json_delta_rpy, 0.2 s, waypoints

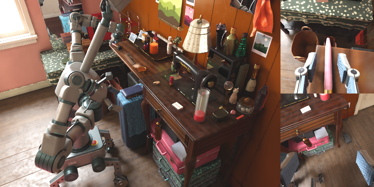R 239 -387 988, 75 -10 -66, -21 -97 -9, 96. L 457 583 803, -13 67 -73, 98 20 0, 38. Base. Camera 72 -1133 1619, 26 74 -62, 93 -35 -3

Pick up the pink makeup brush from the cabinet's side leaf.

{"right": {"position": {"x": 0.1, "y": 0.0, "z": 0.0}, "rotation": {"roll": 0.1, "pitch": 0.0, "yaw": 0.0}}, "left": {"position": {"x": 0.1, "y": 0.6, "z": -5.8}, "rotation": {"roll": 0.4, "pitch": 0.3, "yaw": -0.3}}, "base": {"forward": 0.0, "left": 0.1, "turn_left": 0.0}}
